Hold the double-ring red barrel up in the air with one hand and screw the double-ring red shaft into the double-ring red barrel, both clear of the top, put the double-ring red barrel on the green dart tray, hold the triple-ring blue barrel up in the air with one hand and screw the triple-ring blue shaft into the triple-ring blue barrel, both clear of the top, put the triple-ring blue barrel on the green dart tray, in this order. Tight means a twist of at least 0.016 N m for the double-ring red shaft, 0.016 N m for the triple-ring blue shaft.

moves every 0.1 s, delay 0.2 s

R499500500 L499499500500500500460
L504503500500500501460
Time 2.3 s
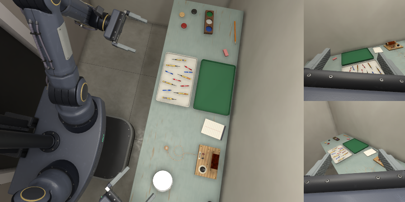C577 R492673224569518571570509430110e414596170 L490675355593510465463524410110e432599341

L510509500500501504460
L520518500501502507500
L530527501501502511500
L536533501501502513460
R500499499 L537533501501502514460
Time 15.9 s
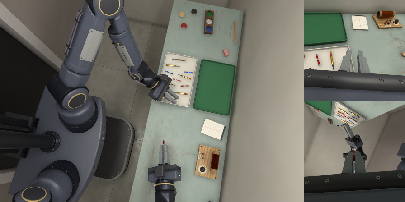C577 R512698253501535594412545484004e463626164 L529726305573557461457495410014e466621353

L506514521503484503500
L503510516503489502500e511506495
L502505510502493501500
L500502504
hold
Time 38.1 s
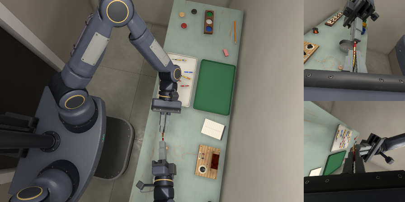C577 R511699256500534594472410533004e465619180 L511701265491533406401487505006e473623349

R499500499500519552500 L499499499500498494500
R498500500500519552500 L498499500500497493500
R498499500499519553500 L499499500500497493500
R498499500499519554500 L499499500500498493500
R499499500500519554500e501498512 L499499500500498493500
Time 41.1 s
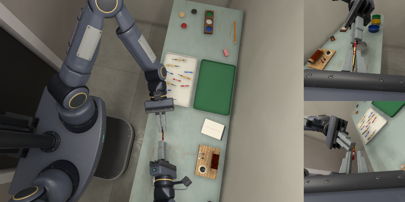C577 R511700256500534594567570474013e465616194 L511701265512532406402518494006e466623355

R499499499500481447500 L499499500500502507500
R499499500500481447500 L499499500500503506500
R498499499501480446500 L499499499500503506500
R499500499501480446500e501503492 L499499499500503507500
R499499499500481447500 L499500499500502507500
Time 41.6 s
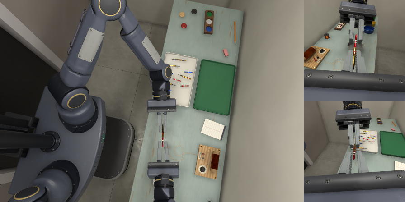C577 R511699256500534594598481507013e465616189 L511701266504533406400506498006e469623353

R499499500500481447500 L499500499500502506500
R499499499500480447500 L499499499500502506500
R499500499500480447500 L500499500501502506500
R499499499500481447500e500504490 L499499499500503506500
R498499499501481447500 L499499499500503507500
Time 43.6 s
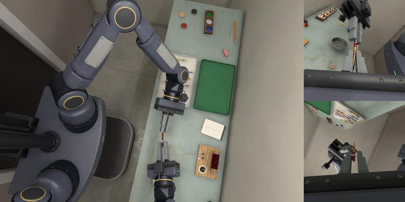C577 R511700256500534594413546484013e464625168 L512701265477529407407466512006e479626346

hold
hold
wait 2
R499499500500508522500 L499499499500499497500
R499500500500516544500 L499499499500498495500
R498499500499519553500 L499499500500498493500
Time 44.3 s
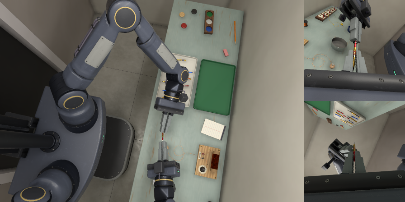C577 R511699256500534594413546484004e464625168 L512701265477529407407466512006e479626346

R498499500499519552500 L498499500500498493500
R499500500500519552500 L499499500500497493500
R499500500500519552500e502494516 L499499499500497494500
R499500500500519554500 L499499499500498494500
R498499500500519553500 L498499500500498493500
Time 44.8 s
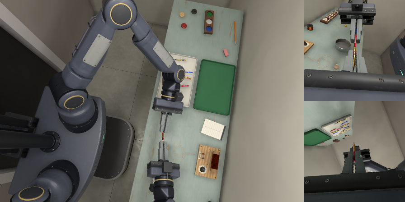C577 R511699256501534594410460515004e464621174 L511701265484531406403477508006e476624348

R498500500499519552500 L499499499500498493500
R499500499499519553500 L499499499500498493500
R499499500500519554500e502497515 L499499500500498493500
R499500500500519553500 L498499500500497493500
R498499500500519552500 L498499500499497494500
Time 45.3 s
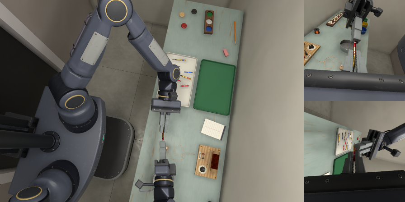C577 R511699256500535594492406535004e465618181 L511701265492533406401489504006e473623349

R498500499500520553500 L498499499499498494500
R499500499500519553500 L499499499500498493500
R499500499499519554500e501498513 L499499500500498493500
R499500500499519552500 L499499500500498494500
R498500500499519552500 L499499500500498494500
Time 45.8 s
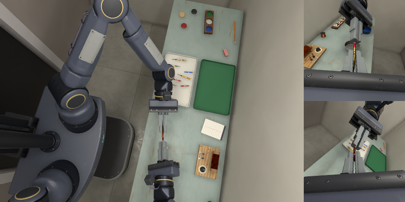C577 R511699256500534594583447519004e465617187 L511701265501533406400502500006e470622351

R498500499500519553500 L499499499500497493500
R498499499500520554500e501499511 L500498499500497493500
R498499500499519553500 L499499500500497493500
R498500500499519554500 L499499500500497493500
R498500500500519553500 L499499500500497493500
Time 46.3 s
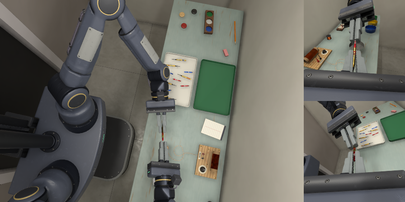C577 R511699256501534594590540485004e465616192 L511701265508533406401513496006e467622354

R498499499500519553500 L500499500500497493500
R498499500500519553500e500499511 L500499500500497493500e495507509
R498499500499519553500 L499500500500497494500
R498499500499519553500 L499500500500497494500
R499499499500517549510 L499499499500498494500
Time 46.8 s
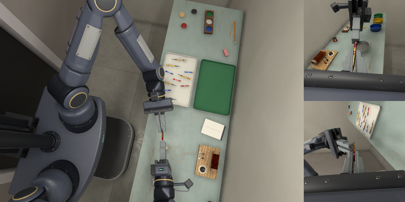C577 R511699256501534594508594466004e465615197 L511701265517531406404526491006e464624357

R499499499500511531509 L499499499500499496500
R499500499500504511500
hold
R499499499500499496500
R499499499500492478500 L499499499500501502500
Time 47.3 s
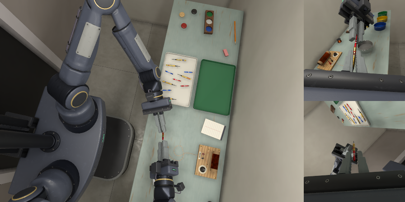C577 R511699256500534594441576473013e465615199 L511701266522529407406533488006e463626360

R499499499500485459500e501501497 L499499499500502505500
R499499499500482449500 L499499499500502506500
R498499500501480446500 L499499500500502507500
R498499499501480446500 L499499499500503507500
R499499499500481447500e500501495 L499500499500503506500
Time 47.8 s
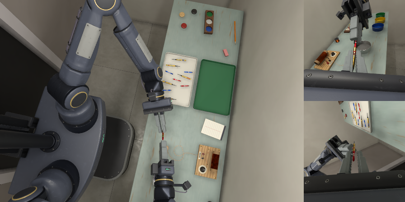C577 R511699256501534594490593466013e465615198 L511701265519530407404528490006e464625358

R499499499500481446500 L499499499500502506500
R499499500500481448500 L499499500500502506500
R499499499501481447500 L499499499501502507500
R499499499501480447500 L499499499500503507500
R499500498500480447500e501502494 L499499499500503506500
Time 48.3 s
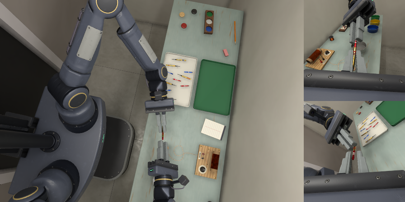C577 R511699256500534594581555479013e465616193 L511701266511532406401516494006e466623355

R499500499500481447500 L499500499500502506500
R498499500501481448500 L499499500500502506500
R498499499501480447500 L499499499500503507500
R499499499500480446500 L499500499500502507500
R499499500500481447500e500502493 L499500499500502506500
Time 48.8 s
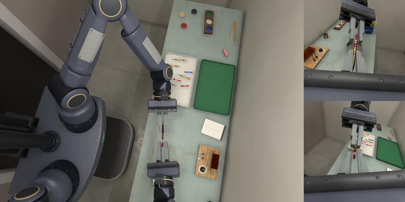C577 R511699256500534594591462514013e465617188 L511701265502533406400504499006e469622352

R499499500500481447500 L499499500500502506500
R499499499501481448500 L500499500500502506500
R499500499501480447500 L499499499500503506500
R499500499500481447500e500504490 L499499499500503507500
R499499500500481446500 L499499499500502507500
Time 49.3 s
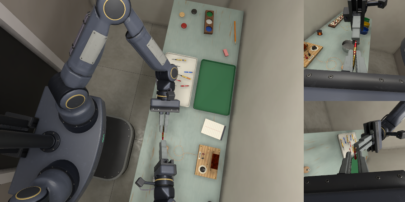C577 R511699256500534594510406534013e465618183 L511701266494533406400491503006e472623350

R498499499500480446500 L499499499500502506500
R499499499500481447500 L499499500500502506500
R499499499501481448500e500506489 L499500500500503507500
R499499499500481448500 L499500499500503507500
R499499500500480446500 L499499499500502506500
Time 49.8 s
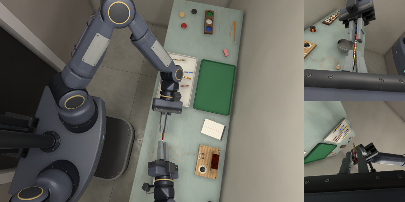C577 R511699256500534594419446520013e465621176 L511701265486532406403479508006e475624348

R499499500500480446500 L499499499500502506500
R499500499501482450500 L499500500500502506500
R499500499501489469500e501505493 L499499500500502504500
R498499499500496488500
hold
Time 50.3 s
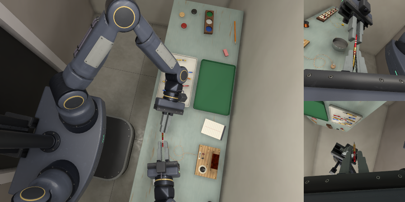C577 R511699256500534594408536487013e464625169 L512701265478530407406467512006e478626346

R499500500500500500487
hold
hold
hold
hold
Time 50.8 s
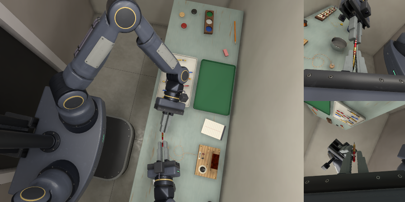C577 R511700256500534594413546484005e464625169 L511701265477529407407466513006e479626346

hold
R498499499500508522500 L499499499500498497500
R498499499500516544500 L499499499500497494500
R498499500499519552500 L499499500500498493500
R499499501499519553500 L499500500500498493500
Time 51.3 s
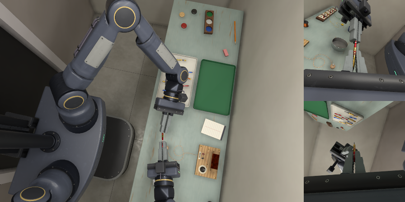C577 R511700256501534594404526491004e464624169 L511701265479530407406469511006e478626346

R499499500500519553500 L499500500500497493500
R499499500500519553500e502494516 L499499500500497494500
R499499500500519552500 L499499500500498494500
R499499500500519553500 L499499500500498493500
R499500499500519553500 L498499499500498493500
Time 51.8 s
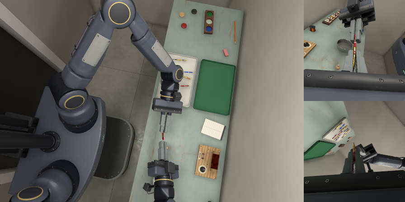C577 R511699256500534594428435524004e465620177 L511701265487532406402480507006e475624348

R498500499500519552500 L498499499500498493500
R498500499500519553500e501496514 L498499500500498493500
R499499499499519554500 L499499500500498494500
R499499500499519553500 L499499500500498494500
R499500499500520553500 L499499500500498493500
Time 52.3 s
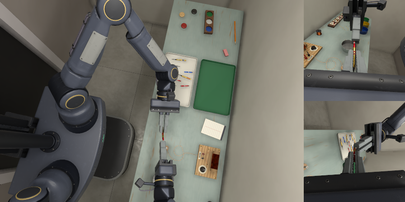C577 R511699256500534594523409533003e465618183 L511701265495533406400493503006e472623350

R498500499500520552500 L499499500500498493500
R498500499500519553500 L499499500500497493500
R499499499500519553500e501499513 L499499500500497493500
R499499499499518553500 L499499500500497494500
R498500500499519553500 L499499500500497494500
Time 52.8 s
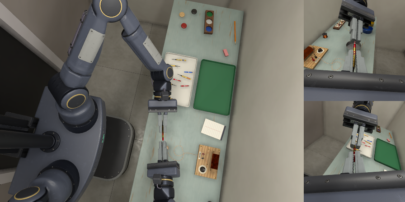C577 R511699256500534594596473509004e465617188 L511701265503533406400505498006e469622352

R498500499500520553500 L499499500500498493500
R498500499500520554500 L499499500500498493500
R498500499499519554500e501499511 L500499500500497493500
R498499500499519554500 L500499500500497493500e495506509
R498499500500519554500 L500499500500497493500
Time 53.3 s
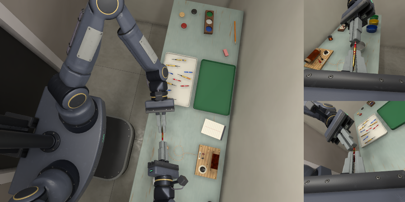C577 R511700256501534594573564476004e465616193 L511701265511532406402517495006e467623354

R498499500500519552500 L499499500500497493500
R498499499500519553500 L499500499500497493500
R498499499500519552500e501500509 L499500499500497494500
R499499499500518550510 L499500500500497494500
R499499499499511531509 L499499500
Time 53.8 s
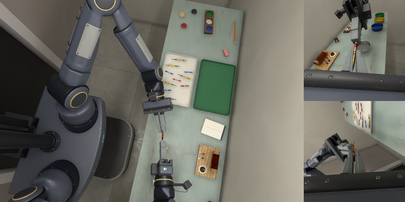C577 R511699256500534594477591467004e465615198 L511701265519530407405529490006e464625358

R499500499499504511500
L499499499500500499500
L498499499
R499499499
hold
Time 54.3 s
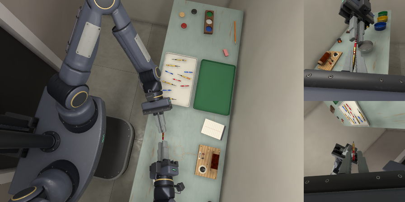C577 R511700256500535594440575472013e465615200 L511701265523529407407534488006e463627360

hold
R499499499500499497500 L499501505
R499499498501498493500 L502504512500499501500
R499498498501496489500 L511509522501496503500
R499498497500495486500 L522514528502493504500
R499498497500494484500 L532517532503491506500
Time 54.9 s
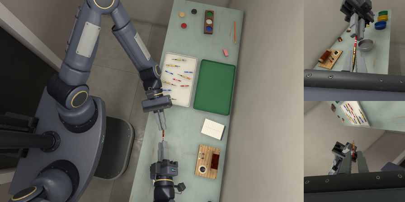C577 R511699256500534594446579472013e465615199 L512703269523529407406533487006e462627361

R499498497500494483500 L538518534504489508500
R500498496500494483500 L541518534504487509500
R499498496500494483500 L541518534504486509500
R499497497500494483500 L541519534504487509500
R499497497500494485500e500500500 L540519534504487508500
